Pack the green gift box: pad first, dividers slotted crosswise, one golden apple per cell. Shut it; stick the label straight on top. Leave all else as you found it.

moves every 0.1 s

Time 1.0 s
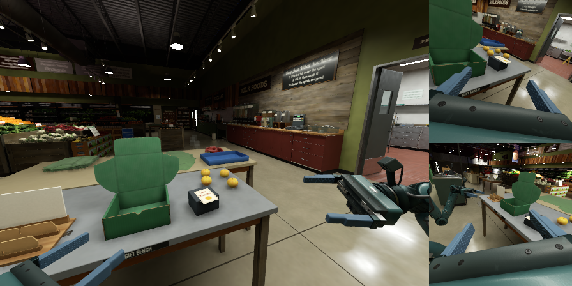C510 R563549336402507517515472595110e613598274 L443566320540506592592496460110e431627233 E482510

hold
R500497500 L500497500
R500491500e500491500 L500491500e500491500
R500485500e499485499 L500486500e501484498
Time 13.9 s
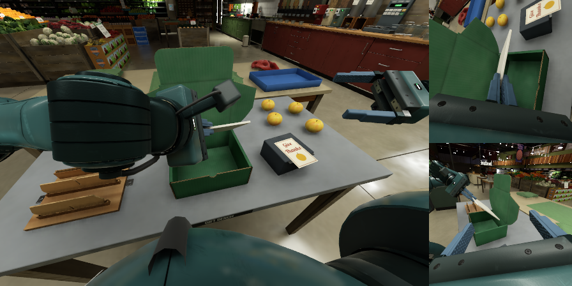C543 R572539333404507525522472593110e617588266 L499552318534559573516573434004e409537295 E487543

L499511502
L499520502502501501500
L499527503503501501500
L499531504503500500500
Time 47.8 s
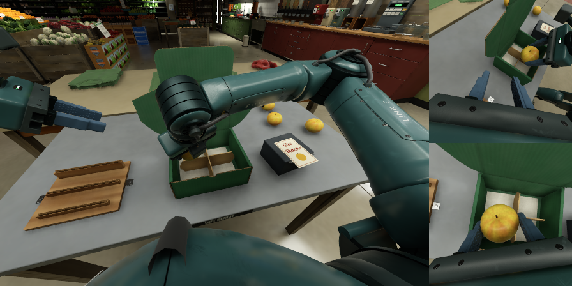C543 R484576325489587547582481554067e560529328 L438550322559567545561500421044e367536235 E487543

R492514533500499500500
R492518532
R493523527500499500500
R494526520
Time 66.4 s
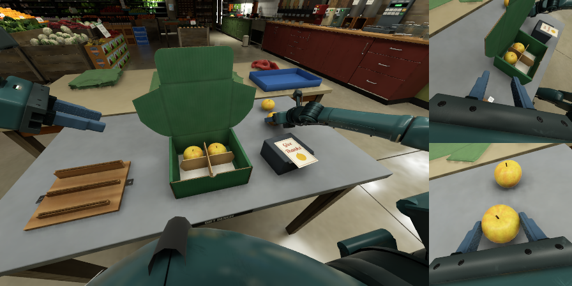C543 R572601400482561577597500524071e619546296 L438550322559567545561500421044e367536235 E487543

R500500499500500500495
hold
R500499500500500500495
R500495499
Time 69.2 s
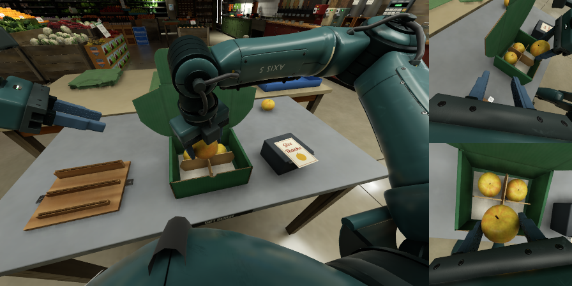C543 R492572321500597525580484558069e565517324 L438550322559567545561500421044e367536235 E487543

R475507497500494506500
R488503499
hold
R500500501
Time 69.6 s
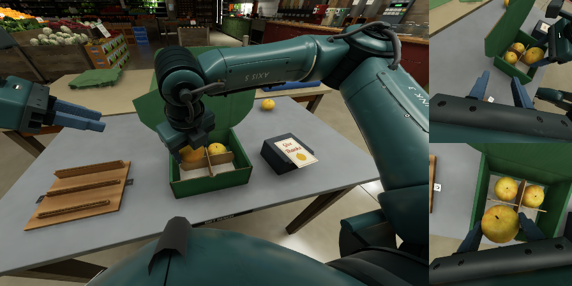C543 R485574320494597525577489562069e562519325 L438550322559567545561500421044e367536235 E487543

hold
hold
hold
R500506500
R500514500
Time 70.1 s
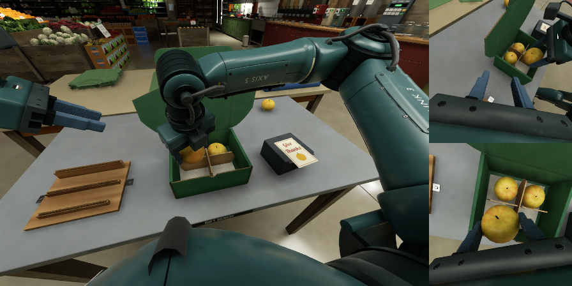C543 R485575320494597525577489562069e562520325 L438550322559567545561500421044e367536235 E487543

R500525499
R500533499
R500535499
R500532499
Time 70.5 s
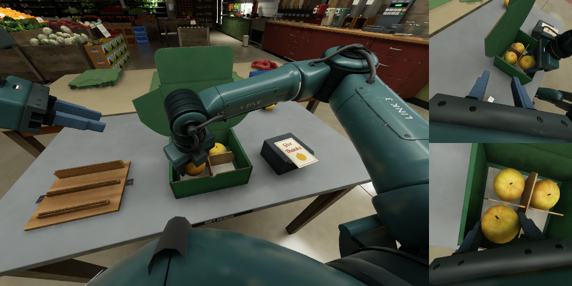C543 R485590320494597525577489562069e561526327 L438550322559567545561500421044e367536235 E487543

R500526499
R500520499
R500513500
R500507500
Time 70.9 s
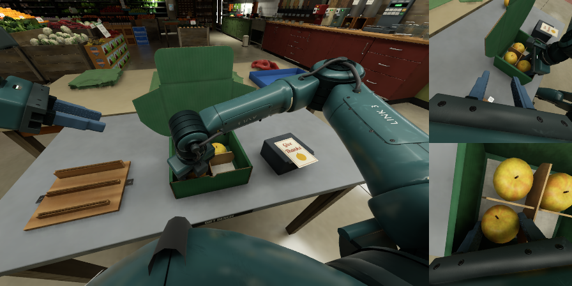C543 R485598319494597525577489562069e560532328 L438550322559567545561500421044e367536235 E487543

hold
R500500500
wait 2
R500500500500500500510
R500500500500500500505
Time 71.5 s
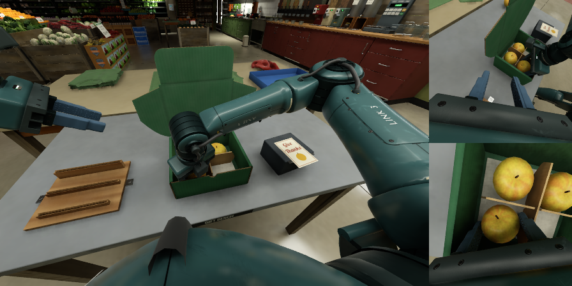C543 R485598319494597525577489562076e560532328 L438550322559567545561500421044e367536235 E487543

hold
hold
R500498500
R500494500
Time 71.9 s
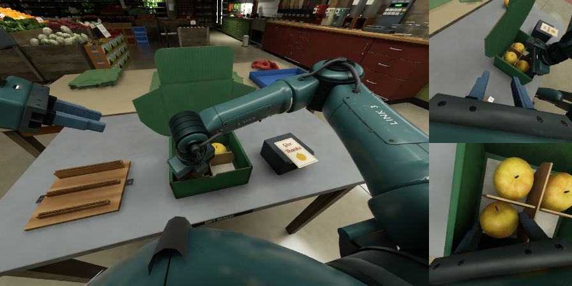C543 R485598319494597525577489562074e560532328 L438550322559567545561500421044e367536235 E487543

R500487500
R500478500
R500470499e502480496
R502463499
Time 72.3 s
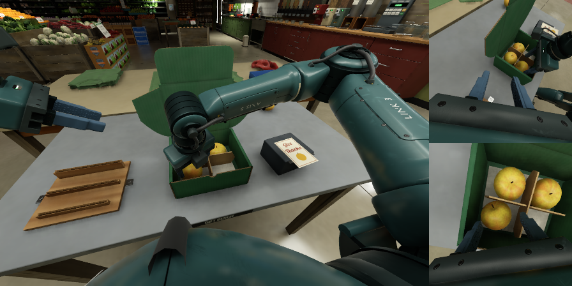C543 R486587319494597525577489562074e560526327 L438550322559567545561500421044e367536235 E487543

R507463502501500500522
R515470508501501501500
R526481516502502502500
R536491524504502503500
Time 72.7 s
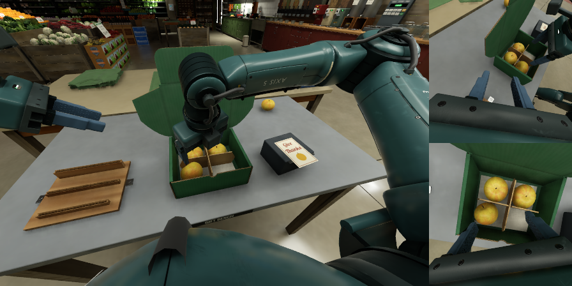C543 R494575324492596528579489561096e570520324 L438550322559567545561500421044e367536235 E487543

R542498529505502503500
R544500530504503503500
R544500530504503502500
R544501529505503502500e546509477
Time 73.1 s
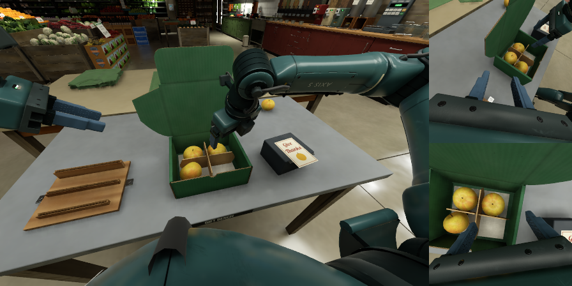C543 R513575337489593535581488557096e592525318 L438550322559567545561500421044e367536235 E487543

R544501530505503503500
R544499530505503503500
R543501531505504503500
R541502533505504503500
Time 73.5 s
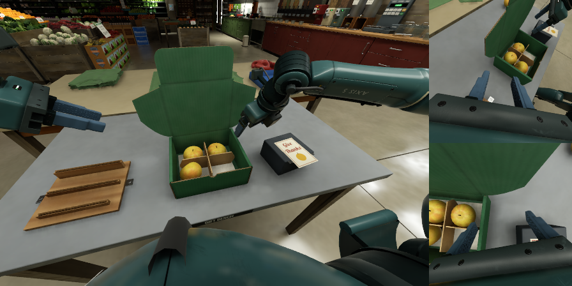C543 R532576351486590542585489552096e610531306 L438550322559567545561500421044e367536235 E487543

R538504536506504504500
R535506538507504505500
R534508540507505505500
R533508541507505505500
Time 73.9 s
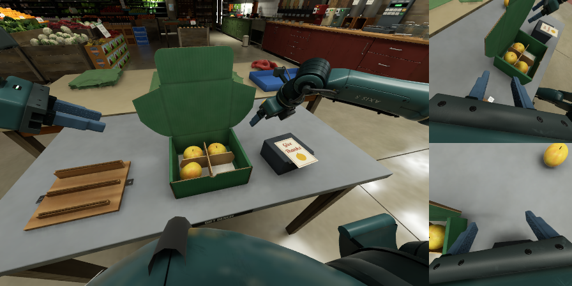C543 R547579368483584551589490545096e618536297 L438550322559567545561500421044e367536235 E487543

R533508542508505505500e507504490
R533508542508505505500
R532508542508505505500
R531508543509506506500
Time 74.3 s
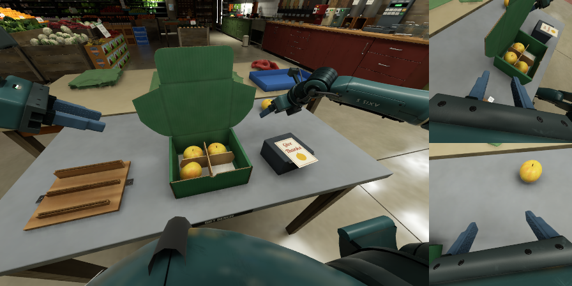C543 R562582386481576562592493537096e620539294 L438550322559567545561500421044e367536235 E487543

R529507544509506506500
R526507546509506506500
R523507546509506506500
R522506544509506506500
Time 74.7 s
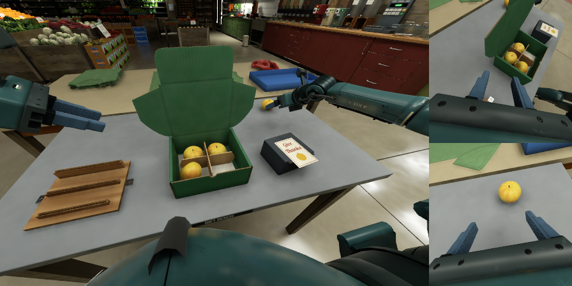C543 R574586406481566573596497528096e618542298 L438550322559567545561500421044e367536235 E487543

R517504537508505506500
R511503526506503504500
R505502515504502502500
R501500506
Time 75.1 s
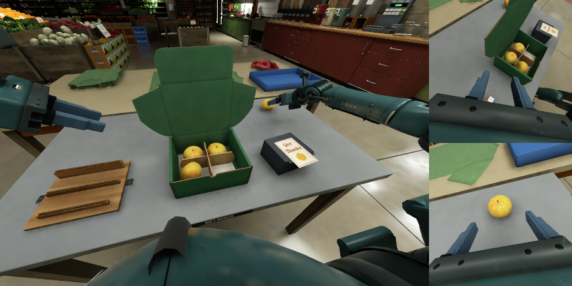C543 R578587416481559579597499524096e614544302 L438550322559567545561500421044e367536235 E487543

R500499501
hold
hold
R498504504
R496508510
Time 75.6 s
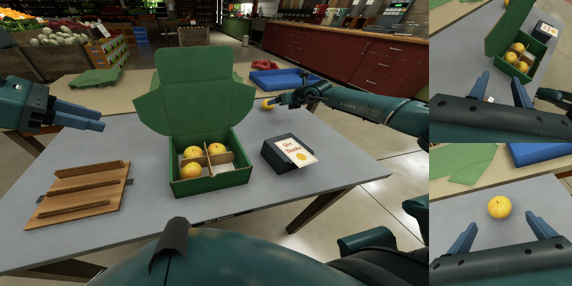C543 R578587417481559579597500524096e613544303 L438550322559567545561500421044e367536235 E487543

R494514517e485502515
R493519523
R493521526
R493520525500500501495
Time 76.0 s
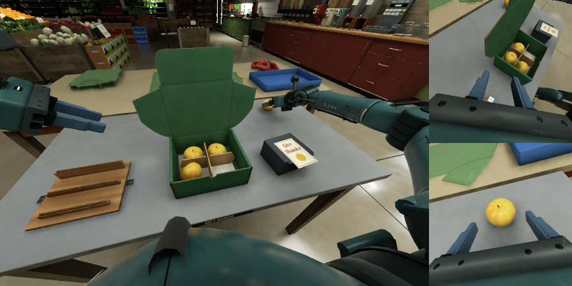C543 R575595426481559579597500524096e605548311 L438550322559567545561500421044e367536235 E487543

R494516522
R496513518500500500495
R498509512
R499505506
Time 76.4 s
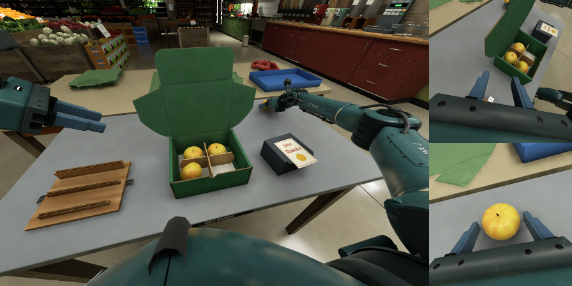C543 R573601433480559578597500524087e594553317 L438550322559567545561500421044e367536235 E487543

R499502503
hold
hold
hold
R500500500500500500495
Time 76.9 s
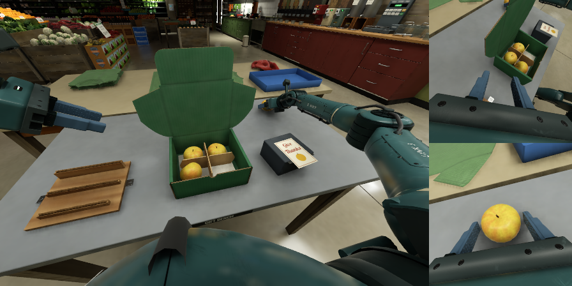C543 R573602434480559579597500524087e593554318 L438550322559567545561500421044e367536235 E487543

hold
R500500500500500500495
hold
R500500500500500500495
